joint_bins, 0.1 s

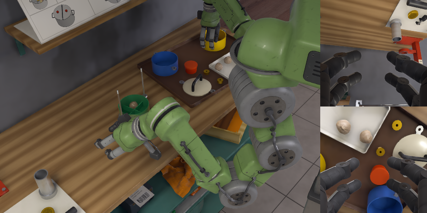R joints 25 5 62 52 105 165 -23, 506 -394 155, 0 0 -100, -22 97 0, 39, tips 18 -27 147, 18 27 146, -18 27 146, -18 -27 146. L joints 39 -18 35 138 153 142 18, 420 321 277, 75 1 -66, -2 100 0, 35, tips 18 26 147, 18 -26 146, -18 -26 146, -18 26 146. Torso joints 746. Base. Camera -103 784 997, 45 -59 -67, -83 -56 -6

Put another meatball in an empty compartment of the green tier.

137 135 110 138 131 125 143 78 128 128 128 128 128 128 128 128 128 128 128 128 128 128 128 128 128 128 128 73 128 128 128 128 128 128 128 128 128 128 128 128 128 128 128 128
